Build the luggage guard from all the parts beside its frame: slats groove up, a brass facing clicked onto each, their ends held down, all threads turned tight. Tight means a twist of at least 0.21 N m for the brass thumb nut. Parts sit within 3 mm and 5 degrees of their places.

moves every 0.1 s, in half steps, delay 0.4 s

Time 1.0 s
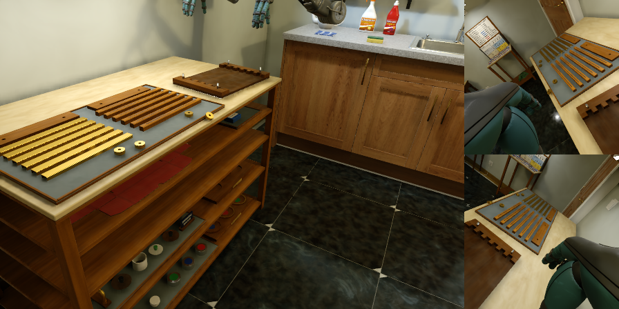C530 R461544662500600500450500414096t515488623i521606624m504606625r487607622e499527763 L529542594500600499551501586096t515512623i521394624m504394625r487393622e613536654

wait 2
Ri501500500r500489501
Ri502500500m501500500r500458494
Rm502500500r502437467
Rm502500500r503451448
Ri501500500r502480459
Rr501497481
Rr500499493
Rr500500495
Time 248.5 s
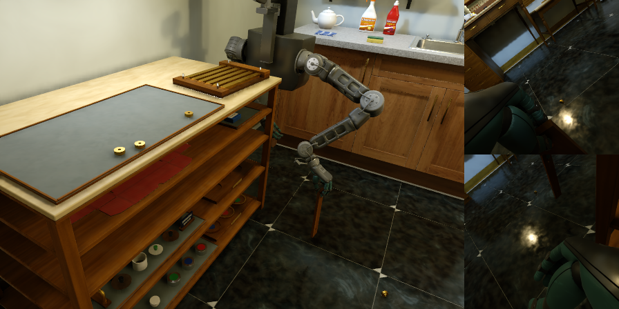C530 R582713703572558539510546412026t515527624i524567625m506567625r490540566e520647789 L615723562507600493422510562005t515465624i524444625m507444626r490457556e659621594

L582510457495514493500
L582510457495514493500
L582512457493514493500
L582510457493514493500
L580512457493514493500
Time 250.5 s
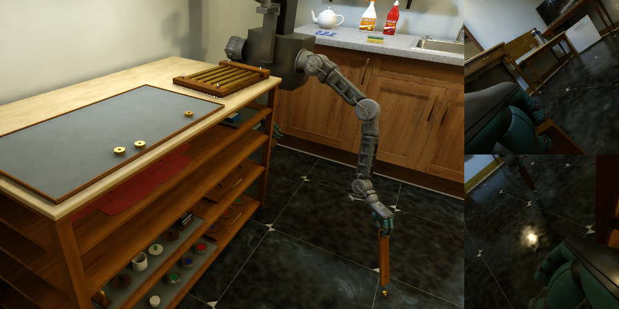C530 R582714704572558539510546412026t515527624i524567625m506567625r490540566e520647789 L677744522521590462458543580005t515464624i524444625m507444626r490457556e659631599

hold
L503506493498500498500
L506514487496500499500
L505518483494500499500
L505518483
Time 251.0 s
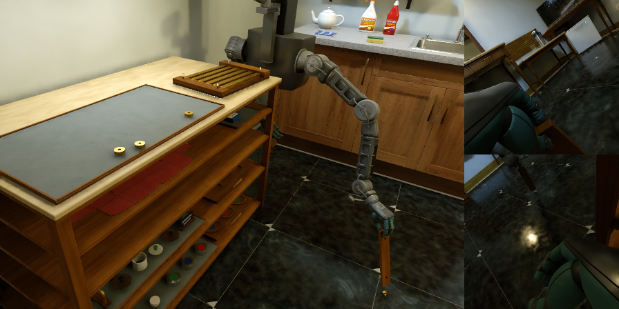C530 R582714703572558539510546412026t515527624i524567625m506567625r490540566e520647789 L677744521521590462458544580005t515464624i524444625m507444626r490457556e658631599

L506520487498500498500
L506518489
L505518491
L503518493
L503520493
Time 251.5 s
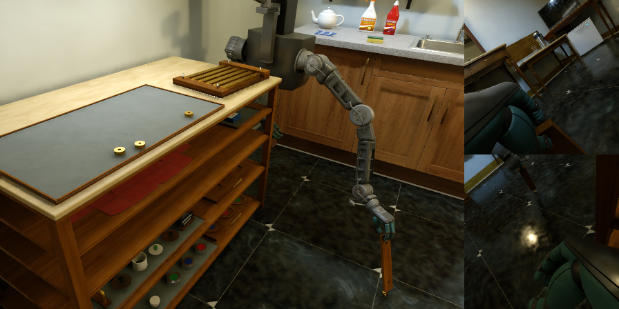C530 R582714704572558539510546412026t515527624i524567625m506567625r490540566e520647789 L678748518521589459458546578005t515464624i524444625m507444626r490457556e654638600

L503518493
L503516493
L501512494
L501506496
L502502500
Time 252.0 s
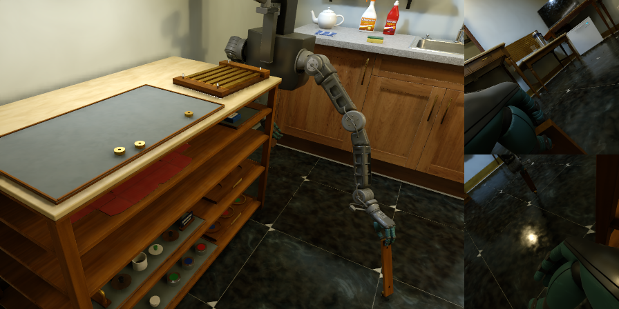C530 R582714704572558539510546412026t515527624i524567625m506567625r490540566e520647789 L680753516522589459458547578005t515464624i524444625m507444626r490457556e647646602

L501500504
L498500510
L494500515
L495500517
L493502517
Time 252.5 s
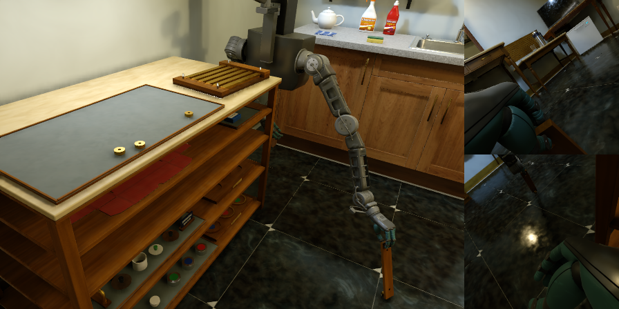C530 R582714703572558539510546412026t515527624i524567625m506567625r490540566e520647789 L680755515522588459458547578005t515464624i524444625m507444626r490457556e641652603

L493502519
L491502520
L493500519
L491502520502500502500
L493500519502500502500
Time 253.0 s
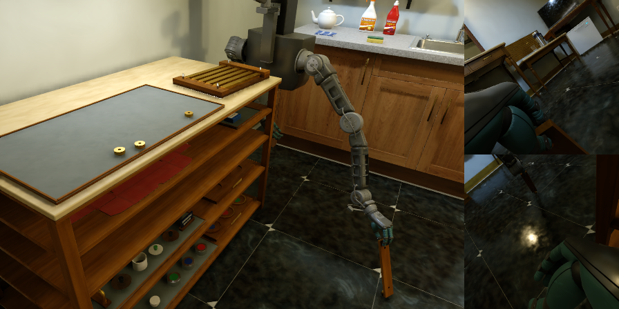C530 R582714703572558539510546412026t515527624i524567625m506567625r490540566e520647789 L678756519522588459459547578005t515464624i524444625m507444626r490457556e646649603

L493500517502500502500
L494500513
hold
hold
hold
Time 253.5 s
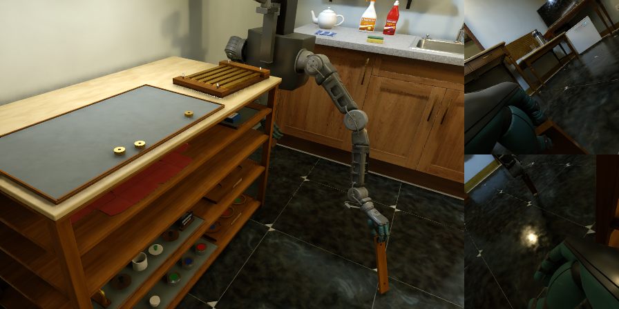C530 R582714703572558539510546412026t515527624i524567625m506567625r490540566e520647789 L676756524522589459458546578005t515464624i524444625m507444626r490457556e650646603

L500500502
hold
L504500497502500500500
L507500491
L510498484502500502500
L513498480
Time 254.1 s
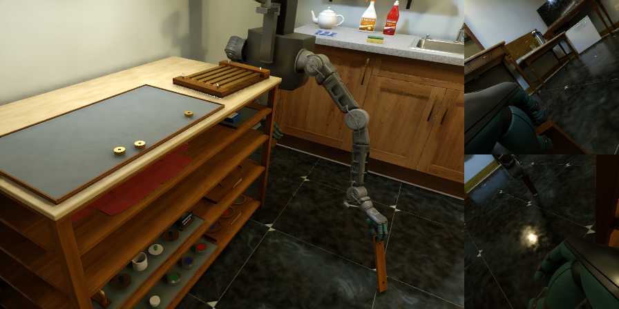C530 R582714703572558539510546412026t515527624i524567625m506567625r490540566e520647789 L676756526521589460458546578005t515464624i524444625m507444626r490457556e651644604

L517498477
L513502482502500502500
L505506493
L499506504502500502500
L494504513504500501500
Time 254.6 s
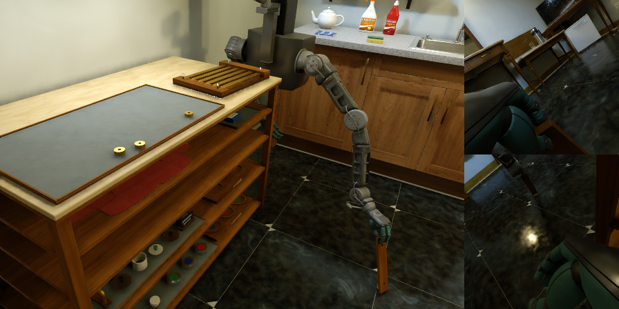C530 R582714703572558539510546412026t515527624i524567625m506567625r490540566e520647789 L678756522521590461458544579005t515464624i524444625m507444626r490457556e650645603

L493498519506500501500
L490494526509500503500
L485490531509500507500
L483490533511500508500e532452487
L483490535513500506500
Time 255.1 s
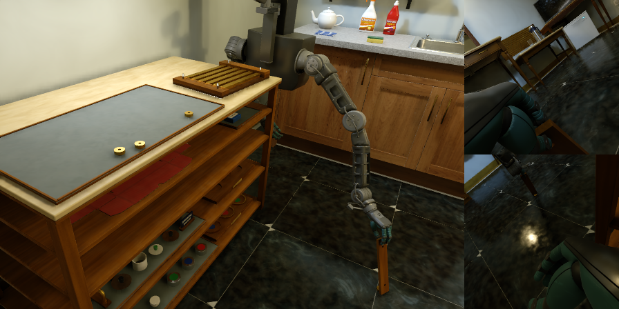C530 R582714704572558539510546412026t515527624i524567625m506567625r490540566e520647789 L678757522520591464457541580005t515464624i524444625m507444626r490457556e649647603

L483490533513500506500
L483490535511500506500
L481492535511500506500
L480494538511500504500
L480496538511500504500
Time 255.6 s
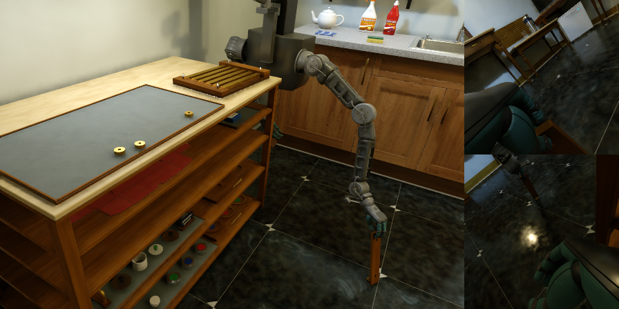C530 R582714704572558539510546412026t515527624i524567625m506567625r490540566e520647789 L674755531515595472456532584005t515464624i524444625m507444626r490457556e657636601

L480496538509500507500
L482496537509500507500
L483496533509500505500
L488496524507500503500
L492498515
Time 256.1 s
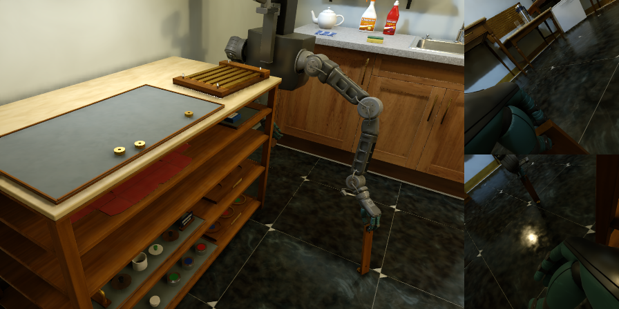C530 R582714704572558539510546412026t515527624i524567625m506567625r490540566e520647789 L669753541511598481454522586005t515464624i524444625m507444626r490457556e661628600

L497498507502500502500t506457474i495524487m498523487
hold
hold
L500500500
hold
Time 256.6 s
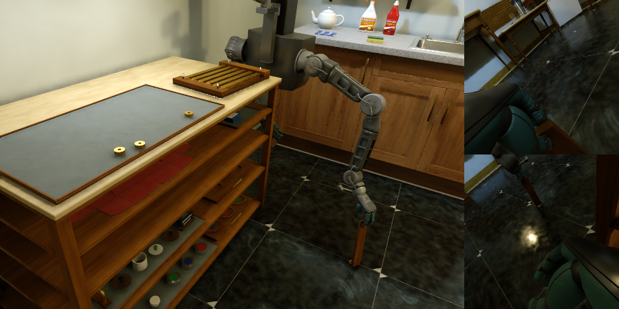C530 R582714703572558539510546412026t515527624i524567625m506567625r490540566e520647789 L665753547507599486454516587005t515464624i524444625m507444626r490457556e663624600

L497500505502500500500
L493500509
L489498518502500502500
L482498529
L477498536504500501500
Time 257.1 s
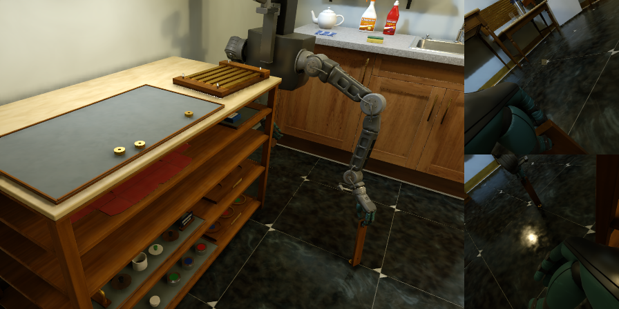C530 R582714703572558539510546412026t515527624i524567625m506567625r490540566e520647789 L665753547507599486454516587005t515465624i523444625m506444626r490457556e664624600

L472500543507500503500
L471498545507500503500
L473498547505500503500
L475498544
L475500546502500502500
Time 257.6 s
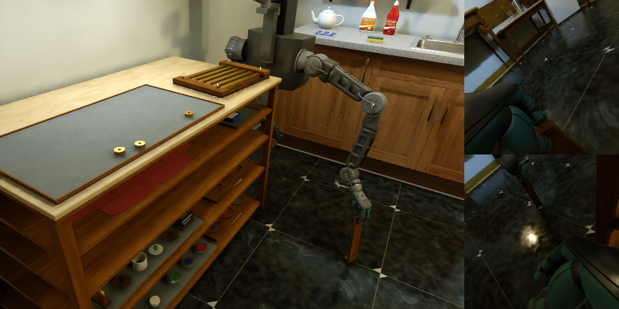C530 R582714703572558539510546412026t515527624i524567625m506567625r490540566e520647789 L661752554506599489454513588005t515465624i523444625m506445626r490457556e664622600

L473500549505500503500
L475500548
L477498546502500502500
L475500546504500501500
L475500546e495504497
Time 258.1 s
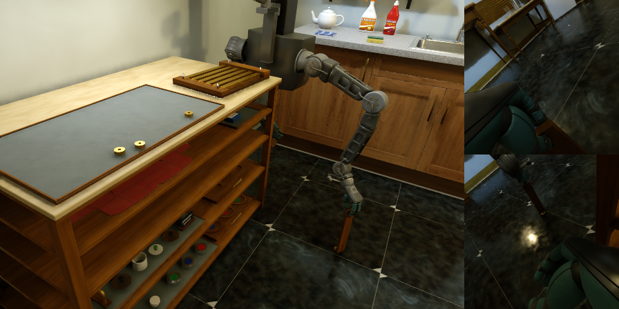C530 R582714703572558539510546412026t515527624i524567625m506567625r490540566e520647789 L654752566504600492453509588005t515465624i523444625m506444626r490457556e665621601

L475500546502500502500
L476498540502500502500
L483498535
L488500524502500502500
L492500515
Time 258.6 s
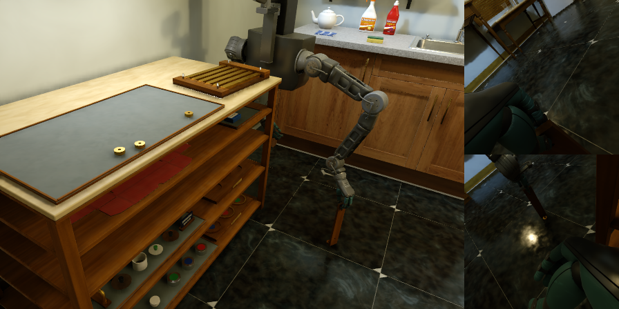C530 R582714703572558539510546412026t515527624i524567625m506567625r490540566e520647789 L648752579503600494453507588005t515465624i523444625m506444626r490457556e666622601

hold
hold
hold
L497500505
L494500511
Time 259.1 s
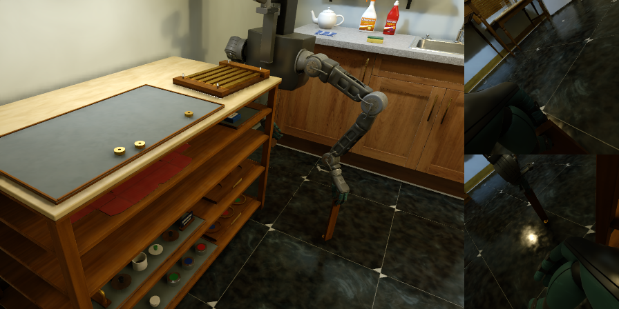C530 R582714704572558539510546412026t515527624i524567625m506567625r490540566e520647789 L644752585502600495453505588005t515465624i523444625m506445626r490457556e665623602

L488500524
L483500533
L476500542
L473500547
L472500551
L473500551
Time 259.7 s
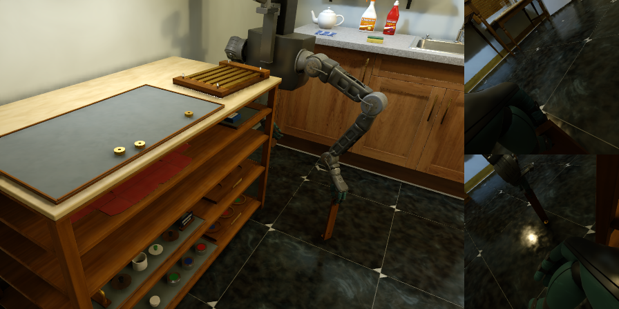C530 R582714703572558539510546412026t515527624i524567625m506567625r490540566e520647789 L642752588502600495453505588005t515465624i523444625m506445626r490457556e665624602

L473500549502500500500
L473500549
L472500551
L473500551
L473500549500500502500
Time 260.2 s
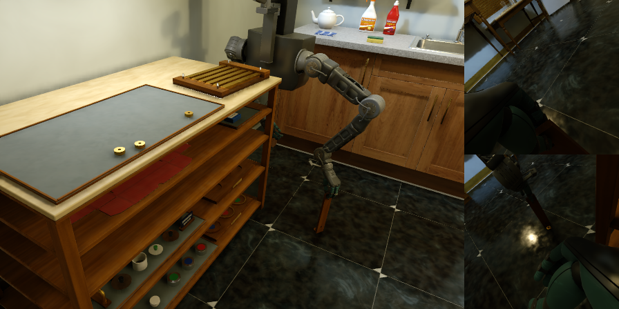C530 R582714704572558539510546412026t515527624i524567625m506567625r490540566e520647789 L636752600502600496453505588005t515465624i523444625m506445626r490457556e665629604

L473500549
L472500551e488528512
L473500549502500500500
L474500542
L478500538
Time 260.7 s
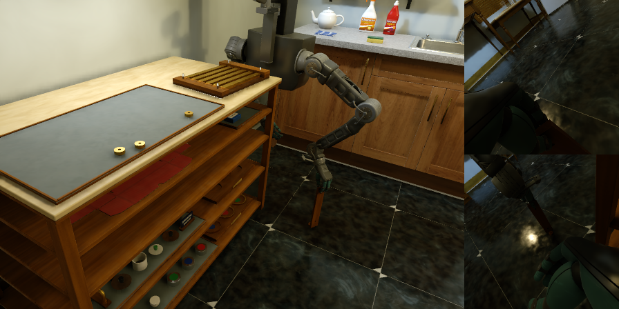C530 R582714704572558539510546412026t515527624i524567625m506567625r490540566e520647789 L629752612502600496453504588005t515465624i523444625m506445626r490457556e663635608

L486498526
L492498515t505457474
L500496500
L506492487
L510484476502500502500
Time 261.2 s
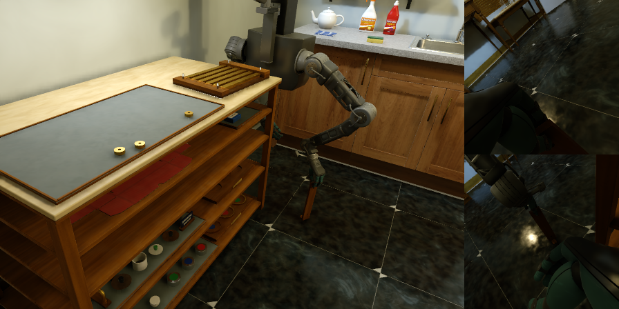C530 R582714703572558539510546412026t515527624i524567625m506567625r490540566e520647789 L622752624502600497453504588005t515465624i523444625m506445626r490457556e661642612

L512474470502498502500
L509460466502494502500
L505448467500490500500
L501440467500488500500
L499440470502488502500
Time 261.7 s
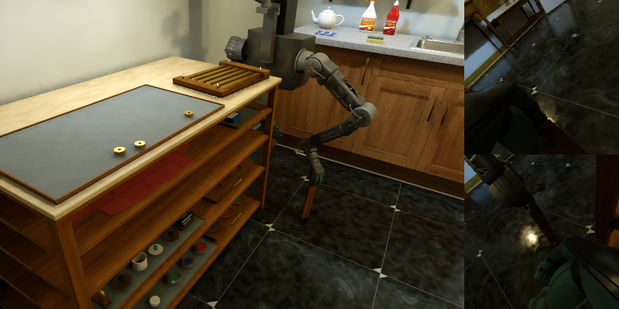C530 R582714704572558539510546412026t515527624i524567625m506567625r490540566e520647789 L622751624502600498453503588005t514464624i523444625m506444626r490457556e661640611

L501440469502490502500
L503442467502490502500
L502450471500492500500
L499460478500494500500
L498478490
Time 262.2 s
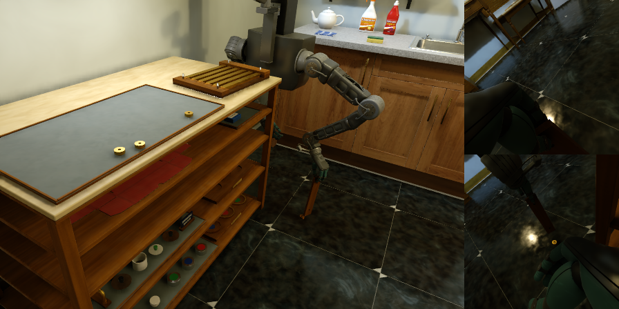C530 R582714704572558539510546412026t515527624i524567625m506567625r490540566e520647789 L623737616501600499446501584005t514464624i523444625m506444626r490457556e665628605

hold
hold
hold
hold
R500496500 L500496500
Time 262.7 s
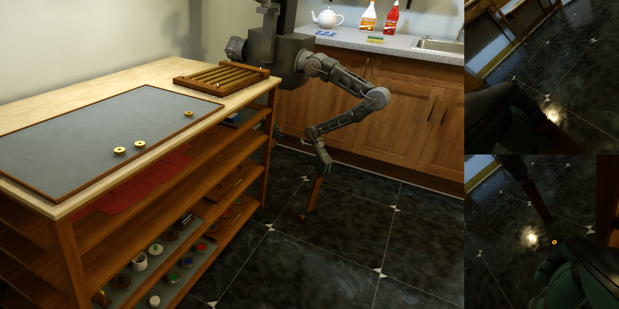C530 R582714703572558539510546412026t515527624i524567625m506567625r490540566e520647789 L624726610500600500441500581005t514464624i523444625m506444626r490457556e667617601

R500490500e500492500 L500490500e497488496
R500484500e500484500 L500482500e497480496
R500478500e500476498 L500476498e500474498
R500472500e500470500 L502470500e500470500
R500464500e500464500 L500464500t506457475m498524485e500462500
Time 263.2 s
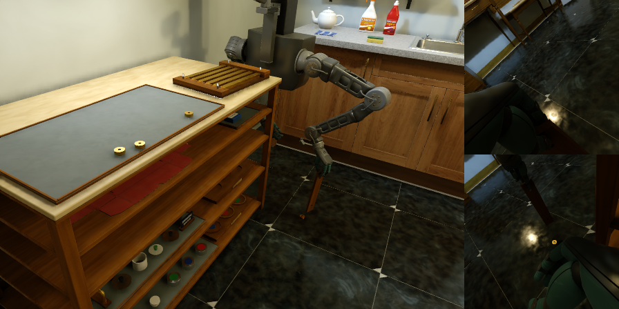C530 R582713703572558539510546412026t515527624i524567625m506567625r490540566e520647789 L624726610500600500441500581005t514464624i523444625m506444626r490457556e667617601

R500458500e500458500 L500458500e500456500
R500452500e500454500 L500452500e500452500
R500446500e500452502 L500446500e502446500
R502446500e500452502 L500446500e502448500
R502450500e500454500 L500450500e502450500
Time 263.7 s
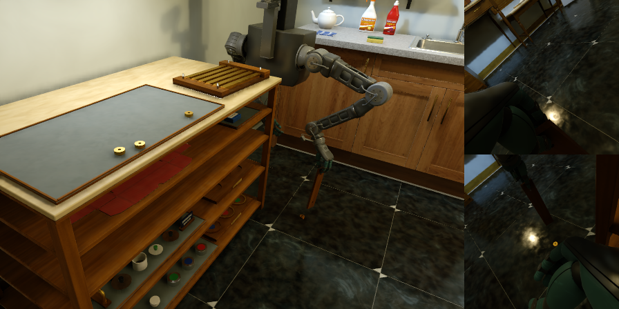C530 R582707704572558539510546412026t515527624i524567625m506567625r490540566e520640789 L624719610500600500441500581005t514464624i523444625m506444626r490457556e667610601

R500452500e500454500 L500452500e500452500
R498454500e500456500 L500454500e500454500
R500456500e500458500 L500456500e500454498
R500460500e500460500 L500460500e500458500
R500462498e500460498 L500460500e500460500
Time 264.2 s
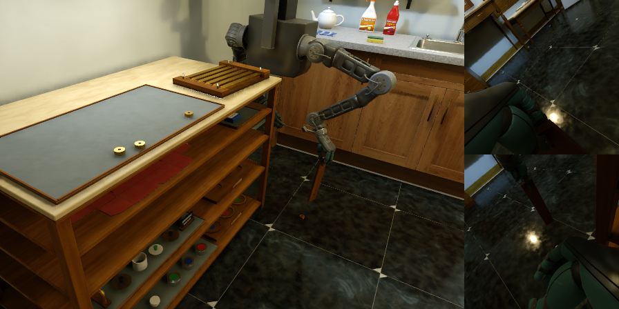C530 R582693704572558539510546412026t515527624i524567625m506567625r490540566e520628789 L624706610500600500441500581005t515465624i523445625m507444626r490457556e667597601

R500460498e500458500 L500458500e500456500
R500454500e500456500 L500454498e500454500
R500454500e500456502 L500454500e500454500
R500458500e500458500 L500458500e500456500
R500460500e500458500 L500460500e500458500
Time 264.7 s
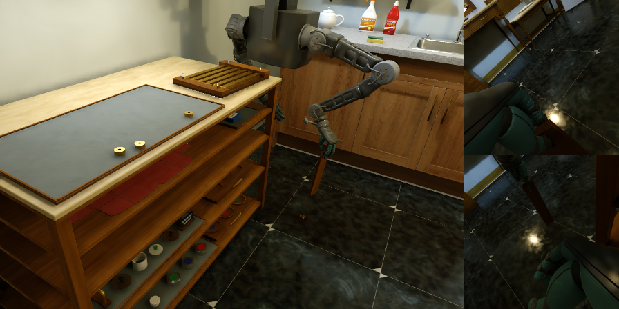C530 R582682704572558539510546412026t515527624i524567625m506567625r490540566e520617789 L624695610500600500441500581005t515465624i523445625m507444626r490457556e667586601

R500460500e500458500 L500460500e500458500
R500456500e500456500 L500454500e500454500
R500456500e500456500 L500454500e500454500
R502456500e500456500 L500456500e500456500
R500456500e500456500 L500456500e500454500
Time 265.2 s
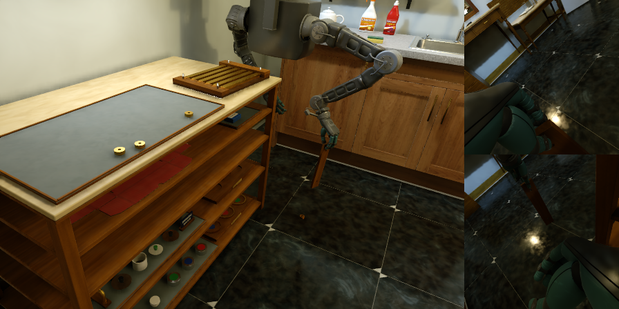C530 R582671703572558539510546412026t515527624i524567625m506567625r490540566e520606789 L624684610500600500441500581005t515465624i523445625m507444626r490457556e667575601

R500454500e500456500 L500454500e500454500
R500456500e500456500 L500456500e500456500
R500456500e500456500 L500456500e500454500
R500454500e500454500 L500452500e500452500
R500456500e500456500 L500454500e500454500
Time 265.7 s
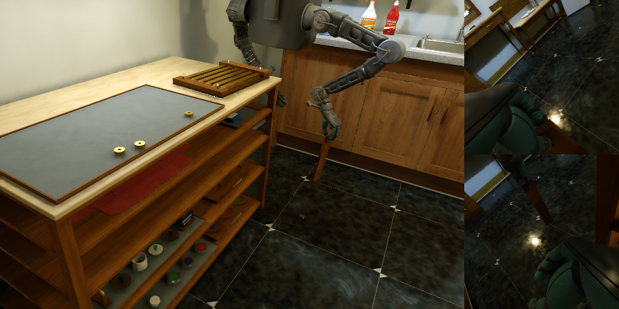C530 R582660703572558539510546412026t515527624i524567625m506567625r490540566e520594789 L624672610500600500441500581005t515465624i523445625m507444626r490457556e667564601

R500456500e500456500 L500456500e500454500
R500456500e500456500 L500456500e500454500
R500454500e500454500 L500454500e500452500
R500456500e500456500 L500454500e500454500
R500456500e500456500 L500456500e500456500
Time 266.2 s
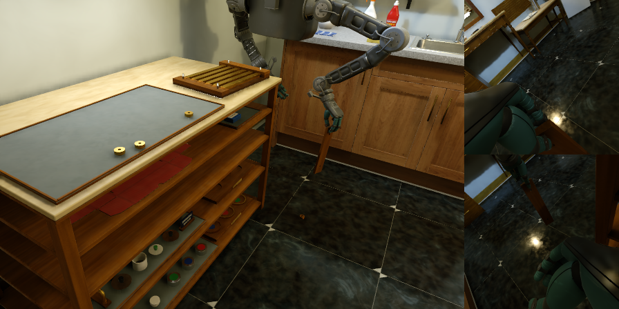C530 R582648703572558539510546412026t515527624i524567625m506567625r490540566e520583789 L624660610500600500441500581005t515465624i523445625m507444626r490457556e667552601

R500456500e500456500 L500456500e500454500
R500454500e500454500 L500454500e500454500
R500456500e500456500 L500454498e500454500
R500458500e500458500 L500458498e500456500
R500458500e500458500 L500458500e500456500
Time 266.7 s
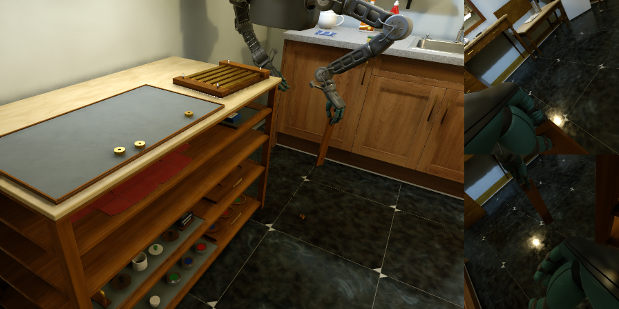C530 R582636703572558539510546412026t515527624i524567625m506567625r490540566e520571789 L624649610500600500441500581005t515465624i523445625m507444626r490457556e667541601

R500456500e500456500 L500456500e500456500
R502456500e500456500 L500456500e500454500
R502460500e500458498 L500458500e500458502
R500466500e500460498 L500464500e500462502
R498472500e500466498 L500472500t507457475m497525484e498468502
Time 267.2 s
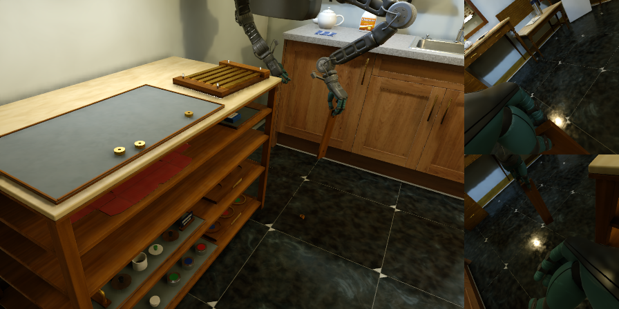C530 R582625703572558539510546412026t515527624i524567625m506567625r490540566e520560789 L624638610500600500441500581005t515465624i523445625m507444626r490457556e667529601

R500478500e500474498 L500478500e500476500
R500486500e500484500 L500484500
R500492500
hold
hold
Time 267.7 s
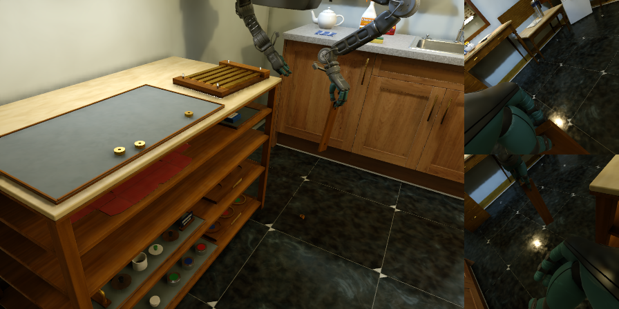C530 R582615704572558539510546412026t515527624i524567625m506567625r490540566e520549789 L624628610500600500441500581005t515465624i523445625m507444626r490457556e667519601

hold
R500498500 L500496500
R500490500e500492500 L500490500e500488500
R500478500e500478500 L500478500e500476500
R502466500e500464500 L500464500e500464500
R502456500e500456500 L500454500e500454500
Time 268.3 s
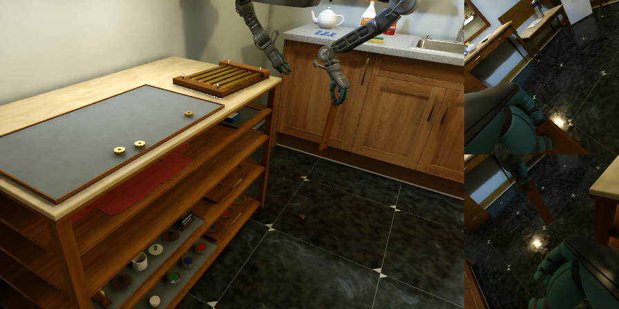C530 R582614704572558539510546412026t515527624i524567625m506567625r490540566e520547789 L624626610500600500441500581005t515465624i523444625m507445626r490457556e667517601

R500446500e500452502 L500446500e502446498
R500442500e501452504 L500442500e502444498
R500452500e500456502 L500452500e502452500
R500458500e500458500 L500458500e500456500
R500458498e500458500 L500458500e500458500
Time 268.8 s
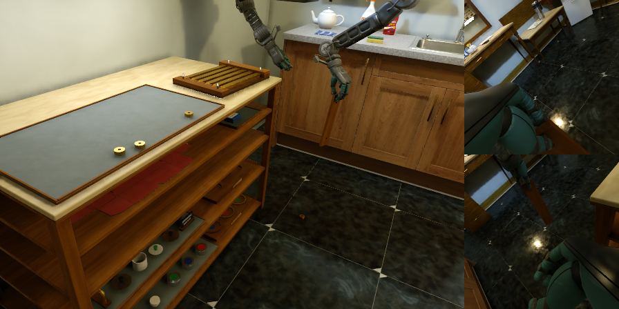C530 R582607704572558539510546412026t515527624i524567625m506567625r490540566e520541789 L624619610500600500441500581005t515465624i523444625m507445626r490457556e667511601

R500456498e500456500 L500454500e500454500
R500452500e500454500 L502452500e500452500
R500454500e500454500 L500454500e500454500
R500454500e500454500 L500454500e500454500
R500456500e500454500 L500456500e500454500
